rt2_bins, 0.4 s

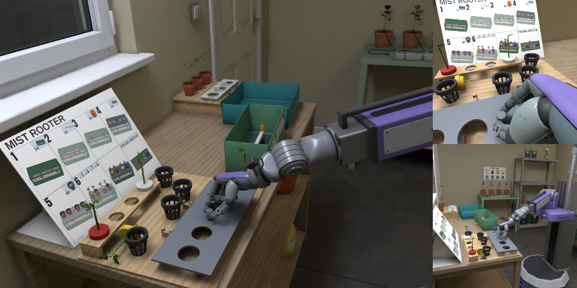R 665 332 68, 34 58 -74, 86 -50 0, 0, tips 15 35 121, 16 64 122, 7 32 74, -8 28 67, -16 31 58. Camera 338 1007 616, 37 -82 -44, -92 -39 -5

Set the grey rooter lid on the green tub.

0 132 137 192 128 128 128 254 128 132 126 129 124 127 128 128 126 128 128 127 127 129 126
